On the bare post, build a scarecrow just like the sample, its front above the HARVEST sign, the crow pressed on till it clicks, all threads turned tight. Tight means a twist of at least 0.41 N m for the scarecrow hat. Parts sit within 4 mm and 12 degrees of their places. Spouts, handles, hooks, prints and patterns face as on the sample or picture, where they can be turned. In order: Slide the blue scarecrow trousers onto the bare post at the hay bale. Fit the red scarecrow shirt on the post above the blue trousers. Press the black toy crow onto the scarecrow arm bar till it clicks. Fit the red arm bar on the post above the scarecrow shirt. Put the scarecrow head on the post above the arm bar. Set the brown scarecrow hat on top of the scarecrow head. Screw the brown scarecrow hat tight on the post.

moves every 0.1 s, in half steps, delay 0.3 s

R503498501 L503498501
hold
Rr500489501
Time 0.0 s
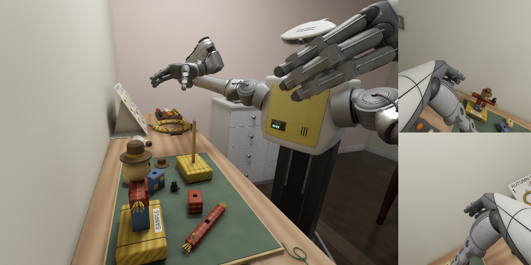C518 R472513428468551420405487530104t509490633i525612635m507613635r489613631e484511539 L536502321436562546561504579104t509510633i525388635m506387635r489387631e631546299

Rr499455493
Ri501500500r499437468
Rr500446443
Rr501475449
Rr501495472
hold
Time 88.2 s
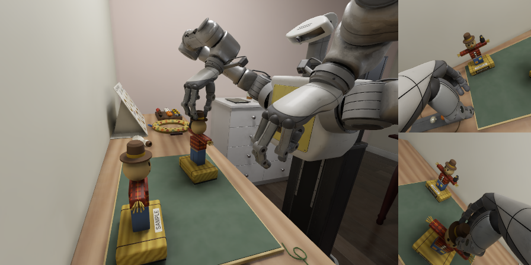C518 R501534398499600499411499455027t515528633i526572635m506571635r489546560e491472489 L537540333495599511590500545032t515474634i526425636m507425635r489457571e630488283

R501516502503606503500t500505500i500498500m500497500r500497509e547450389
R501516502503606503500t500510499i500496500m500495499r500499504e563442399
R499516503503608503500t500510498i500495499m500494498r500500497e561456408
R497516503503608501500t500509498m500494498e547478421
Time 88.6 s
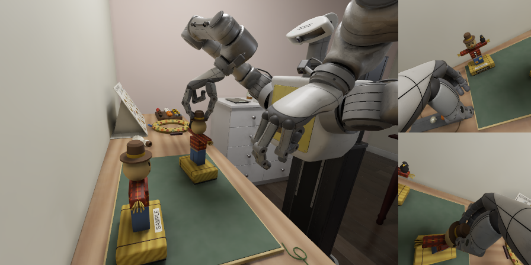C518 R501534397499600500402499521028t515529633i525572635m507572635r489544566e496465473 L537540333495599511590500545032t515474634i526425636m507425635r489457571e630488284

R497516503503606501500t500506499i499495499m500495499r500501497e535492431
R497514505503606501500t500504500i500497500m500496499r500501497e513510446
R497514505503606501500t500502500i500498500m500498499e491528463
R497514505503606501500t500501500i500499500r500501499e476536478
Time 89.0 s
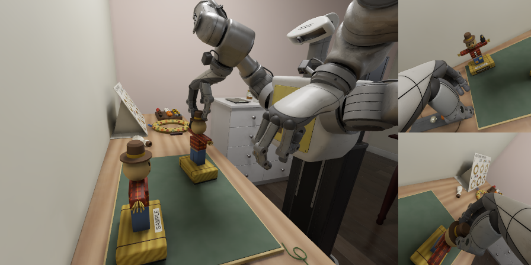C518 R501534397500600501446499584026t515529633i526572635m507571635r489543566e508455455 L537540333494599511590500545032t515474634i526425636m507425635r489457571e630488283

R499516504503606501500m500499500r500500501e473534494
R499516504502606499500t500500501i499500500r500500503e469530508
R499514504501606497500i500501500r500499504e462532526
R499514504501606497500t500500501
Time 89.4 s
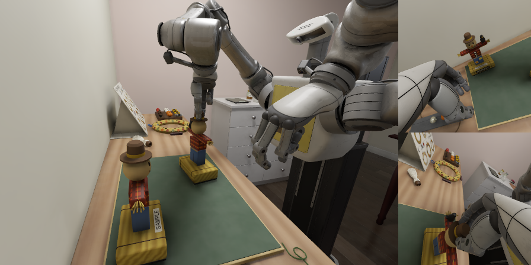C518 R501534397500600501529499596027t515528633i526571635m507571635r489545563e507458450 L537540333494599511590500545032t515474634i526425636m507425635r489457571e630488283

R499516504501606497500r500499502
R499516504501608497500t500499500r500500502
R499516504501608497500
R500516506501606496500e484502591
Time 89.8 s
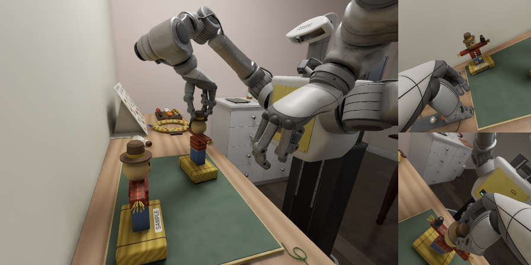C518 R501534397501600500587499548027t515529633i526572635m507571635r489544567e501461459 L537540333494599511590500545032t515474634i526425636m507425635r489457571e630488284

R500514506501606496500
R500514506499606496500t500504500i499499500m500499500e501496598
R500514506499608498500t500504500m500498499r500500498e509494598
R500514506499608498500r500500497e525482587
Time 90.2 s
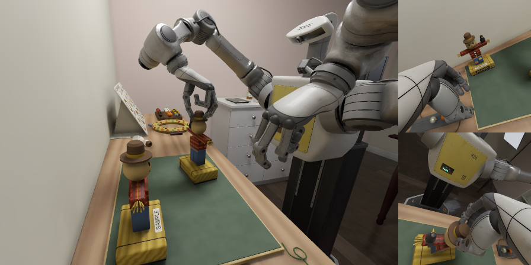C518 R501534397501600499598499483027t515527633i526572635m507570635r489544569e500459473 L537540333494599511590500545032t515474634i526425636m507425635r489457571e630488284

R501514504497606497500t500504500i500498500e535474571
R501514504497598499500t500503500i500498500r500501498e539470551
R501514504497564499500t500503500i500499500m500499500
Rt500502500
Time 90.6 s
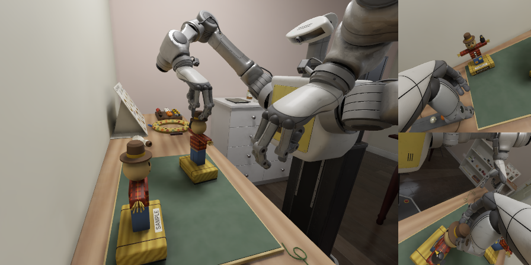C518 R501534397500600499550499413027t515528633i525572635m507570635r489544566e506453495 L537540333495599511590500545032t515474634i526425636m507425635r489457571e631488284

R501514504t500501500r500500501
Ri500501500
Rm500499500r500499501
R501508504t500500501i500500501m500499500r500500499
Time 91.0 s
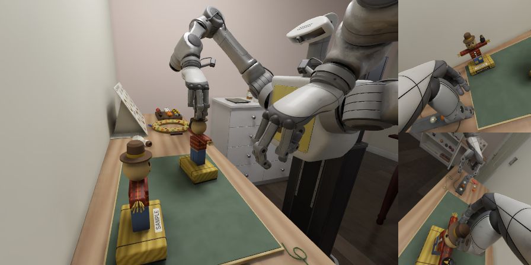C518 R501534397500600498524498403027t515528633i525571635m507570635r489545565e511449498 L537540333495599511590500545032t515474634i526425636m507425635r489457571e630488284

R503502503t500499500i500500501m500501500
R503498503i500501500
R501494504497494499500t500498500m500501500
R501492504497456499500i500502499m500502500
R501496502500416500500t499496500i500505500m500505500r500500501
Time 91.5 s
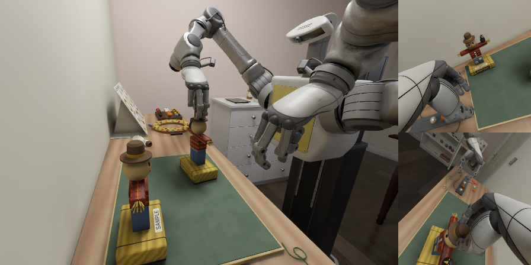C518 R501534397500600498524498403028t515527633i525572636m507571635r489545565e511449499 L537540333495599511590500545032t515474634i526425636m507425635r489457571e631488284

R498500501500396500500i500506500m500507500r500499503
R500500500500392500500r500499504e447550422
R503500501500390500500t500499501r500499504
R503500501502392499500r500499503
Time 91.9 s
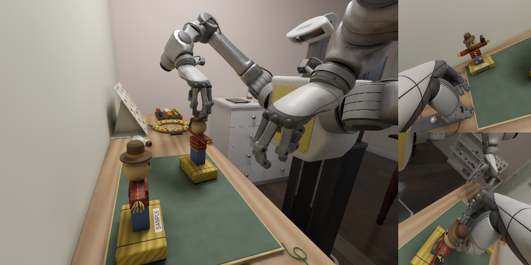C518 R501533398501600498560498420034t514525633i525575635m507575635r489545565e505455497 L537539333494599511590500545032t515474634i526425636m507425635r489457571e631488284

R503500501502392499500e481530393
R503500501502390499500r500500501
R503498501502390499500
R501498502503392501500r500500501e510514409
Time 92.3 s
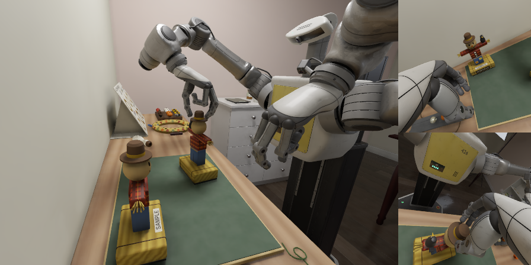C518 R501533397502600499599498487040t514523634i525579635m507579635r489543570e496464480 L537540333495599511590500545032t515474634i526425636m507425635r489457571e631488284

R503498501503390501500
R503498501503390501500e527490431
R503498501501392502500e553456440
R503498501501392504500e576428449
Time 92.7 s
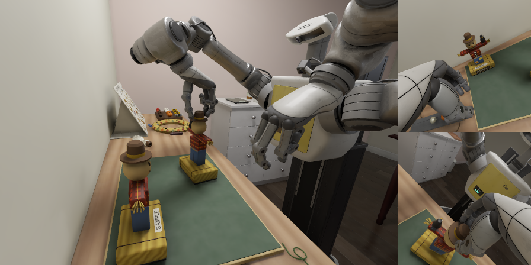C518 R501533397503600501578498562040t514523634i525579635m507579635r489543571e496468461 L537540333495599511590500545032t515474634i526425636m507425635r489457571e631488284

R503496503501390504500e568436470
R504496505503390501500
R501498504501390502500e522470518
R499498503501390502500
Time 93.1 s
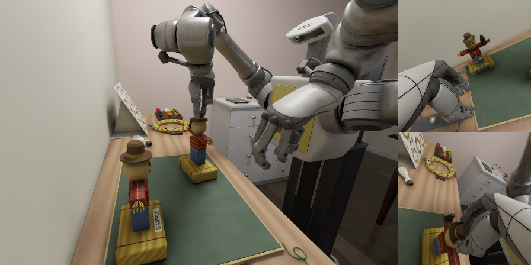C518 R501534397501600502511498599040t514523634i525579635m507579635r489543571e506459450 L537540333495599511590500545032t515474634i526425636m507425635r489457571e630488284

R501496504501392502500
R503496503499392503500e497480564
R503498503498392501500
R503498503500392500500e470510591
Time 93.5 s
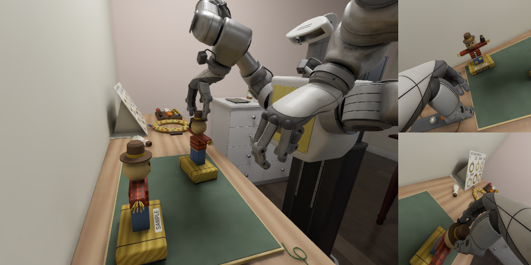C518 R501534398499600502428497570040t514523634i525579635m507579635r489543571e511451457 L537540333495599512590500544032t515474634i526425636m507425635r489457571e630488284

R501498504500392500500
R501498502498392501500
R501498504497394499500e463548616
R501498504497392499500t500502500i500499500m500498500
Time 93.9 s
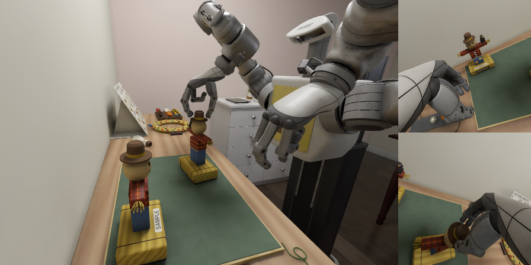C518 R501533397498600501400498497040t514523634i525579635m507579635r489543571e506452476 L537540333494599512590500545032t515474634i526425636m507425635r489457571e630488284

R501500504497392499500t501505500i500496500m500495500
R499500504497400499500t501504500e463582589
R499504503497436499500t500501500i500501500m500499500
R501510502t500506499i500498500m500498499r500500499
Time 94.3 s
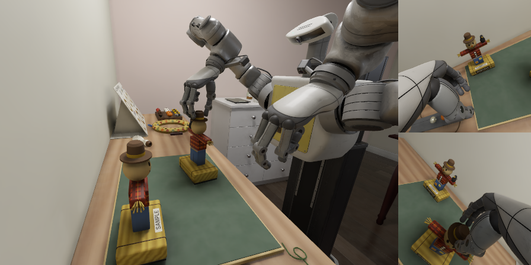C518 R501533397498600499432498426037t514525634i525577635m507577635r489543571e498464499 L537540333494599512590500545032t515474634i526425636m507425635r489457571e631488284

R503514501t500501500i500499500m500499500r501500500
R503516501499508498500t500503500i500499500
R500518500499542498500t501508498i500498499m500497499r500501498
R500518500500582500500t501509498i500497499m500496499r500500497
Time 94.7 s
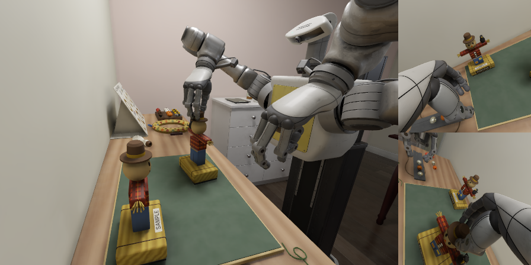C518 R501534398498600498456498410031t515527634i525575635m507574635r489543571e495471506 L537540333494599511590500545032t515474634i526425636m507425635r489457571e631488284

R499516498499604503500t501510498r500500497e532428402
R499514496499608503500t501510498i499497500m500496499r500500497e535434384
R499514498499610503500t501512498i499497500r500500497e532450375
R497514499499612504500t501513498i499496500m500496499r500500497e529464372
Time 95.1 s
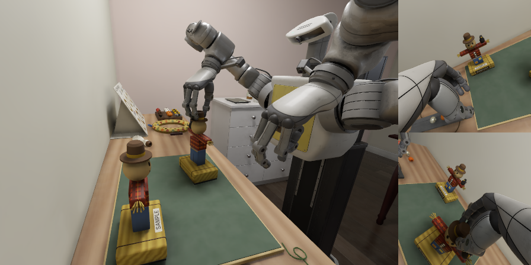C518 R501534398499600499425499434029t515528633i526574634m507572635r489544569e497464499 L537540334495599511590500545032t515474634i526425636m507425635r489457571e630488284

R498514501501612504500t501514497i500496499m500495498r500500497e529480376
R498514501501612504500t501513498m500496499r500501497e523496386
R496514501501610504500t501510498i500498499m500497499r500501497e517510399
R496514501503610503500t500507499i500499500m500498500e508520412
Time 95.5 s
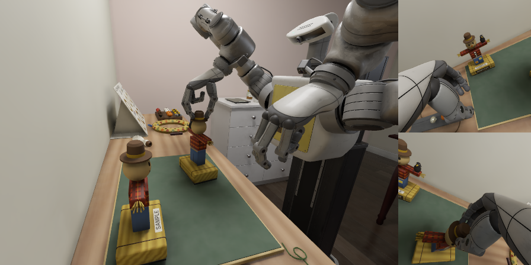C518 R502534398500600500401500517028t515528634i525573635m507571635r490544565e506452471 L537540333495599511590500545032t515474634i526425636m507425635r489457571e630488283

R497516503503610503500t500505500i500500501m500499500r499501499e513516421
R497514503504610505500t500504500i500501501r500501501e516512430
R497514503504610505500t500503500m499500500r500500502e502522447
R497516503503610501500t500502500r500499503e485534465
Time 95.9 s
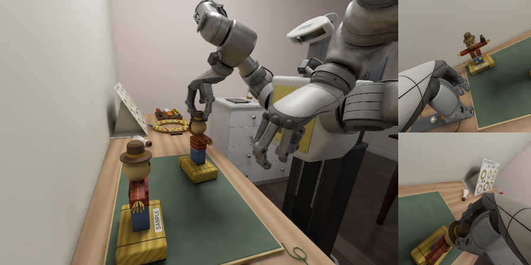C518 R502534397501600501435500576028t515528634i526573635m507572635r489545562e509453458 L537540333494599511590500545032t515474634i526425636m507425635r489457571e630488283

R495516506504612501500i500501500r500499503e474536483
R497516505504610501500t500501500m501500500r500499503e472532498
R497516505502610499500t500501500m501501500r500500503e462534520
R498516507502610499500t500501500m501500500r500500503
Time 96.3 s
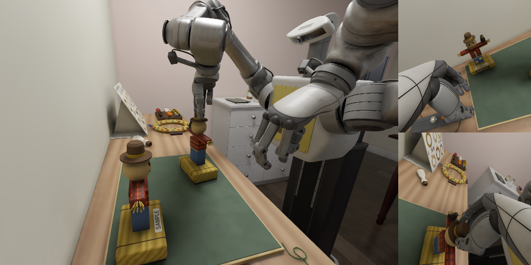C518 R501534397501600501509499600029t515528634i526573635m506572635r489544564e509456449 L537540333494599511590500545032t515474634i526425636m507425635r489457571e630488283

R498516507503610497500
R500516506503612497500t500501500m500501500
R500516506503612497500t500502500
R500516506501610497500t500503500i499500500m499500500
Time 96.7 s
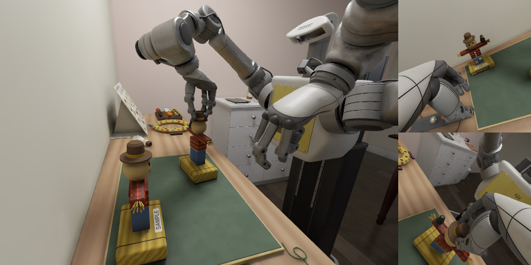C518 R501534397501600500583499555029t515528634i526574635m507573635r489544568e502461458 L537540333494599511590500545032t515474634i526425636m507425635r489457571e630488283

R502516506501610497500t500505500i500499500m500498500r500500499e485504601
R502514506501610496500t500507499i500498500m500497499r500500497e495500604
R500516506499610496500t501508499e504498601
R502516506499610496500t501507499i500499500r500500497e520488592
